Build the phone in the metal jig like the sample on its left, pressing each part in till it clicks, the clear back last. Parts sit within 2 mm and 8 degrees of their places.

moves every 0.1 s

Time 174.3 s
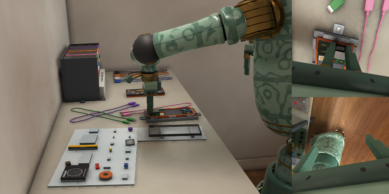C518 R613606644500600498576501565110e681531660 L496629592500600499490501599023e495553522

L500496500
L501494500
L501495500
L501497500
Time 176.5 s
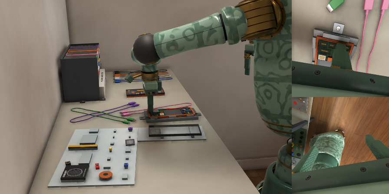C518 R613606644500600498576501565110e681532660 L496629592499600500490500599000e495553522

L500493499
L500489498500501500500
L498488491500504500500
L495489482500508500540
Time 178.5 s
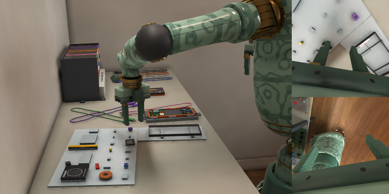C518 R613606644500600498576501565110e681531660 L481619535499600500586500551045e500539469

L493511473500519500500
L494512479500519500500
L496512487500519500500
L498510494500517500500
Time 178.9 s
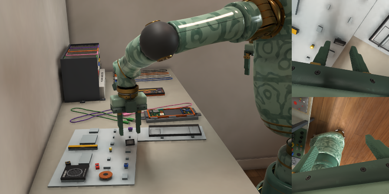C518 R613606644500600498576501565110e681531660 L479625526500600500597500524045e502538465

L500505498500511500500
hold
hold
L500500500
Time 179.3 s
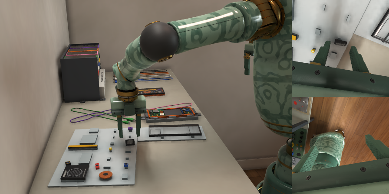C518 R613606644500600498576501565110e681531660 L478626526500600500599500514045e502538465

L500501500500500500496
L500506500
L500511500500499500500
L501513500
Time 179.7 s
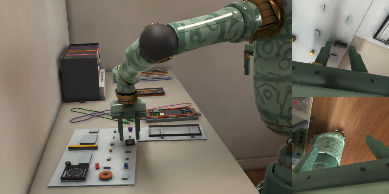C518 R613606644500600498576501565110e681531660 L478630526500600500599500515041e502539466

L501511499
L500507499
L500503500
hold
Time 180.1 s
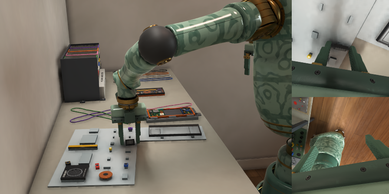C518 R613606644500600498576501565110e681531660 L478632526500600500599500515041e502541467

hold
L500500500500500501484
hold
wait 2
L500499499500500500495
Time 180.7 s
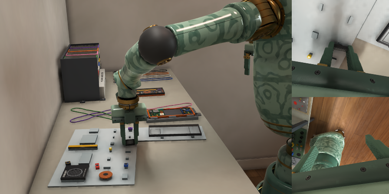C518 R613606644500600498576501565110e681531660 L478632526499600500599501515029e502541467

L501498497
L501497494
L501498491
L502499490
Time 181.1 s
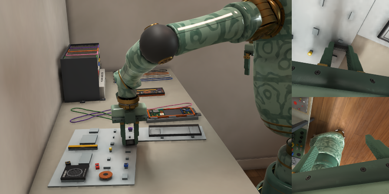C518 R613606644500600498576501565110e681531660 L479632523499600500599501515029e502539465

L502501493
L501502497500500499514
hold
L500500500500500500500
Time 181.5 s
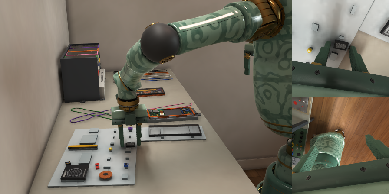C518 R613606644500600498576501565110e681531660 L479632521500600500599500515043e503539464

hold
hold
hold
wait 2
L500500500500502500497
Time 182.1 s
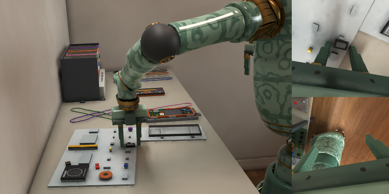C518 R613606644500600498576501565110e681531660 L479632522500600500599500514041e503539464

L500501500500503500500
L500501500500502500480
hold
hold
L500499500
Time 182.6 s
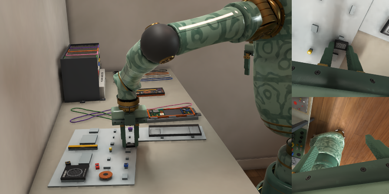C518 R613606644500600498576501565110e681531660 L479633522500600500599500512029e503539464

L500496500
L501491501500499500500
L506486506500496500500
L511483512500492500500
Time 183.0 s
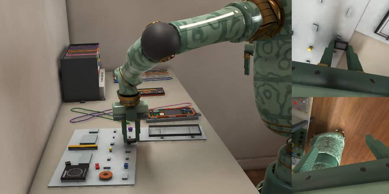C518 R613606644500600498576501565110e681531660 L481628524500600500599500516029e503538464

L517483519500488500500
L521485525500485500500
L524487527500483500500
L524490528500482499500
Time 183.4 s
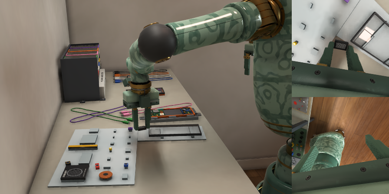C518 R613606644500600498576501565110e681531660 L489623533499600500593501536029e501539467

L524492528500482499500e490505520
L525493528500482500500
L525494529500482500500
L525496529500482500500
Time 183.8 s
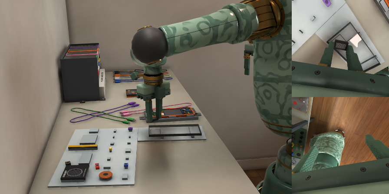C518 R613606644500600498576501565110e681532660 L501619547499600500578501562029e497542476

L525496529501483500500
L525497529501483499500
L525498529500482499500
L525499529500482500500
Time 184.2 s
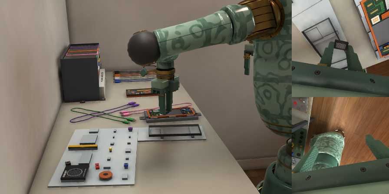C518 R613606644500600498576501565110e681532660 L512618560500600500559500581029e494546490

L525500528501483500500
L525501528501482500500
L525501529500482500500
L525502529500482500500
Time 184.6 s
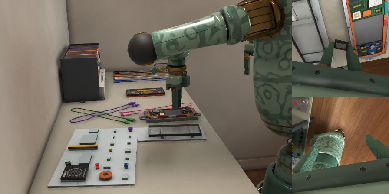C518 R613606644500600499576501565110e681532660 L523619573499600500535500594029e493550506

L525504529500482500500
L524506527501483500500
L522507525501483500500
L518508520501482500500
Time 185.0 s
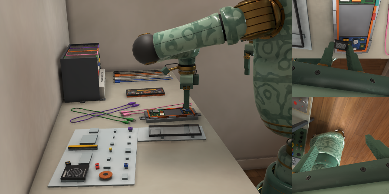C518 R613606644500600498576501565110e681532660 L532622585499600500509500600029e495553522

L512509513500482500500
L507509507500484500500
L503506503501490500500
hold
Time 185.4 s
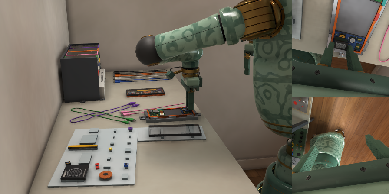C518 R613606644500600498576501565110e681532660 L535625588499600500490500599029e497555528

hold
hold
L500503499
L500507499
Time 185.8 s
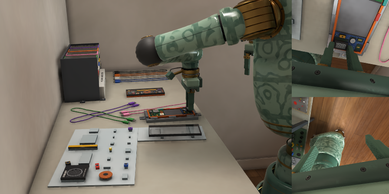C518 R613606644500600498576501565110e681532660 L535626588499600500490500599029e497556527

L500507499
L500506500
L500504500
L500503500
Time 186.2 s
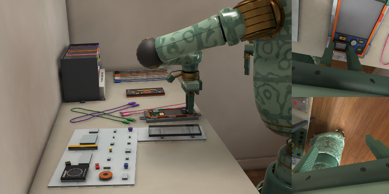C518 R613606644500600498576501565110e681532660 L535628588499600500490500599029e498557527

L500504499
L500506499
L500509499
L500511499
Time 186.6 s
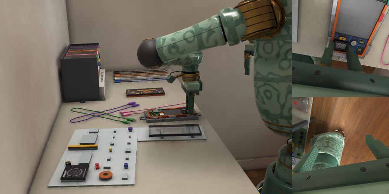C518 R613606644500600499576501565110e681532660 L535629588499600500490499599029e498558527

L500511499
hold
hold
L500506499
L500501499499500499510
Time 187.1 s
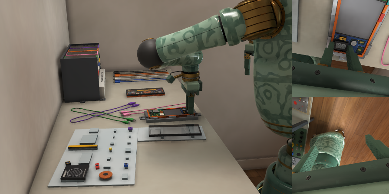C518 R613606644500600498576501565110e681532660 L535629588499600500490499599029e498558527

L500501499499500499506
hold
L500500500
L500499500
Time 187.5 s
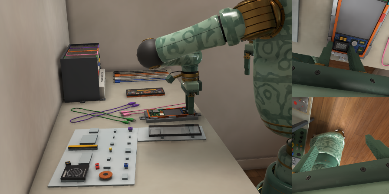C518 R613606644500600498576501565110e681532660 L535629588500600499490501599035e498558527

L500494500
L499489498
L491488488501501500500
L481490477501501500540
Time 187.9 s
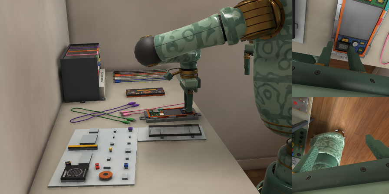C518 R613606644500600498576501565110e681532660 L533626586500600500490500600035e497555524

L473491468500501500540
L468491463499501500540
L467492461500501500514
L467493461
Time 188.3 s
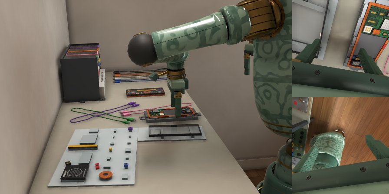C518 R613606644500600498576501565110e681532660 L518621568500600501492499600088e493550504

L467494460
L468495460499501500500
L467495460
L467496461499501500500
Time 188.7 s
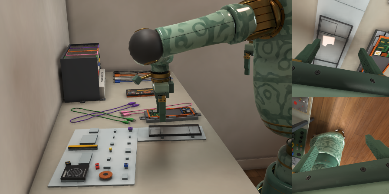C518 R613606644500600498576501565110e681532660 L504619551500600500493500600088e495544483

L466496461
L466497460500501501500
L467498460
L467498460500501500500
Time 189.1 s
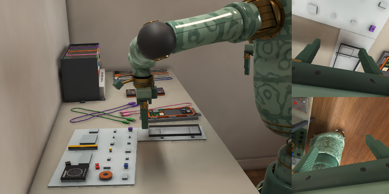C518 R613606644500600498576501565110e681532660 L489618533500600501495499600088e501538467

L467498461
L467499461499501500500
L467500461
L467500461500501501500
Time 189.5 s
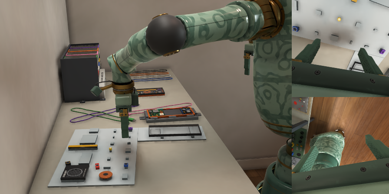C518 R613606644500600498576501565110e681532660 L474618516500600500496500600088e506534459

L467500461
L466501460500501500500
L466502460500502500500
L467504461
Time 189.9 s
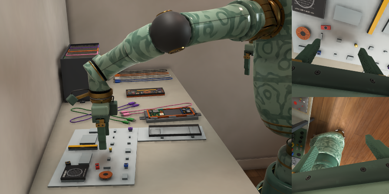C518 R613606644500600498576501565110e681532660 L461619500500600501498499600088e509532455

L468505461
L468506462499501501500
L471509466
L476511471500501500500
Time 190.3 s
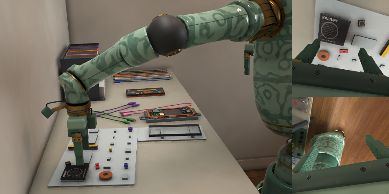C518 R613606644500600498576501565110e681532660 L446622482500600500499500600088e507534458

L483512480500502500500
L490512489
L496507496
L499502499
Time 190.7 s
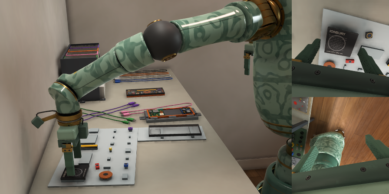C518 R613606644500600498576501565110e681532660 L442626478500600500500500600088e504537462

hold
hold
L501506500499500500494
L501511500
L500511500
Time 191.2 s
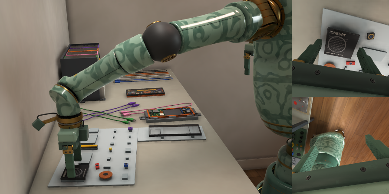C518 R613606644500600498576501565110e681532660 L442629478500600499500501600082e504538463

L500507500
L501503500
L501501500
hold
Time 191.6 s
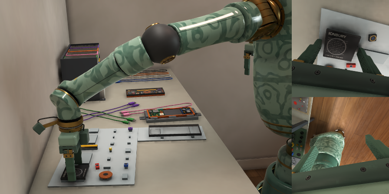C518 R613606644500600498576501565110e681532660 L442631478500600499501501600082e503539464

hold
L500499500500500500480
hold
hold
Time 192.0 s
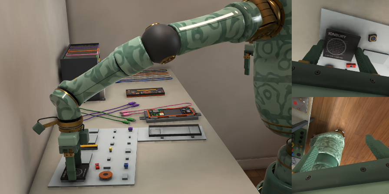C518 R613606644500600498576501565110e681532660 L442631478500600499501501600071e503539464

hold
L501499501
L504494505
L508489512
L515486521
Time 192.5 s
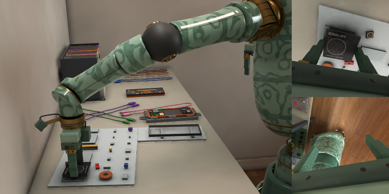C518 R613606644500600498576501565110e681532660 L443630479500600499500501600071e504538462

L521485529501499500500
L525486536
L528488540500499500500
L529490541
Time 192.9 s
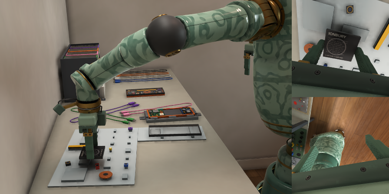C518 R613606644500600498576501565110e681532660 L454623496499600499499501600071e507534458

L529492542500499499500
L529493543501499499500
L529494543501499500500
L529495542500498500500
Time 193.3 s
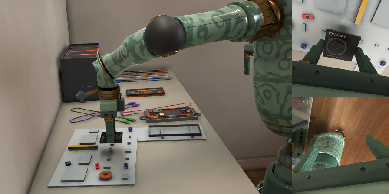C518 R613606644500600498576501565110e681532660 L467620514499600500498500600071e505535460

L529496542e489506515
L530497543e488506520
L529497543501499499500
L529499541500499499500
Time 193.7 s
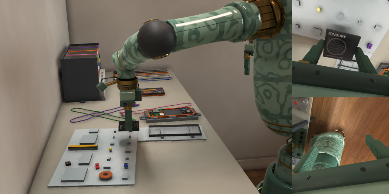C518 R613606644500600498576501565110e681531660 L479619533499600500496500600071e500538468

L529499542500499500500
L529499542
L530499543501499500500
L529500542
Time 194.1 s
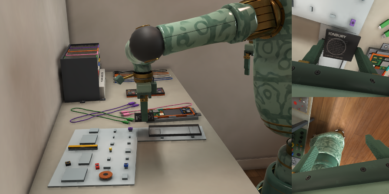C518 R613606644500600498576501565110e681531660 L492618552499600500494500600071e495543482

L529501542500499500500e491507542
L529502542500499499500
L529502542501499499500
L529504542501499500500
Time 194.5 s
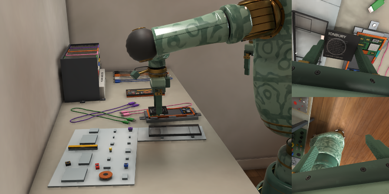C518 R613606644500600498576501565110e681532660 L505619571500600500493500600071e492546502

L528505541500499500500
L526507537500499500500
L522508532501499500500
L516509522501499500500
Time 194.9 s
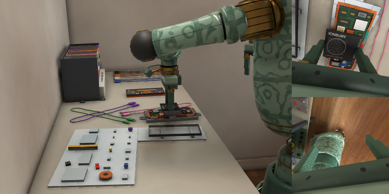C518 R613606644500600498576501565110e681532660 L515622586500600499491501600071e494550520

L510509512501499500500
L504506505
hold
hold
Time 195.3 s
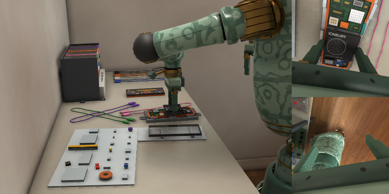C518 R613606644500600498576501565110e681532660 L519626591500600500490500600071e496552524

hold
hold
L500503499
L500507499
L500507500
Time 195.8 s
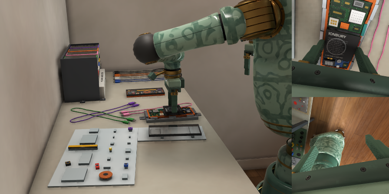C518 R613606644500600498576501565110e681532660 L518627591499600500490500600071e496553524

L500505500
L500504499
L500503499
L500504500
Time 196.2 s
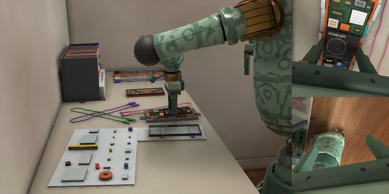C518 R613606644500600498576501565110e681532660 L518629591500600500490500600071e496554524

L500506500
L500509500
L500511499
hold
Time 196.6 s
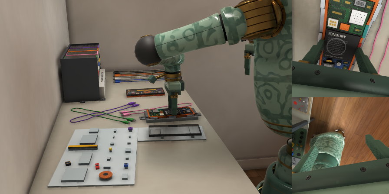C518 R614606644500600499576501565110e681531660 L518630591499600500490500600071e497555524

hold
L500506499
L500502499499500500510
L500501499499500500506
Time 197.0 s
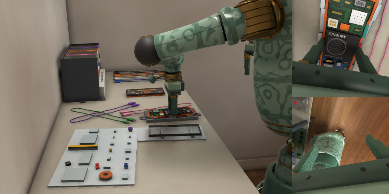C518 R613606644500600498576501565110e681532660 L518630591499600500490500600079e496555524

hold
hold
L501499499
L501494500
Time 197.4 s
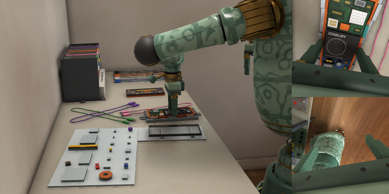C518 R613606644500600498576501565110e681532660 L518630591499600500490500600077e496555524

L499488498
L493487485500504500500
L487489471500508500477
L481490460500513500500
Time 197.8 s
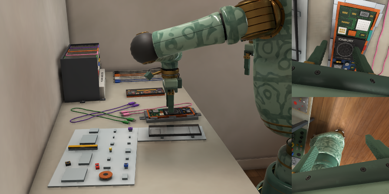C518 R613606644500600498576501565110e681532660 L514624582499600500499500600054e494551517

L478490453500517500500
L478491450500519500500
L477492449499519500500
L477493450499519500500
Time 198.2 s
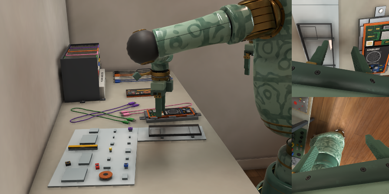C518 R613606644500600498576501565110e681532660 L504620561499600500527500596054e493546494

L477494450499519500500
L477496449499519500500
L477497449500520500500
L476497450500520500500
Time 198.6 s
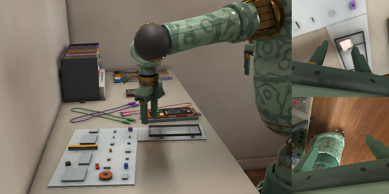C518 R613606644500600498576501565110e681532660 L494619538499600501554500584054e499540472

L477497450499519500500
L476498450499519500500
L477499450500519500500
L477500450500519500500
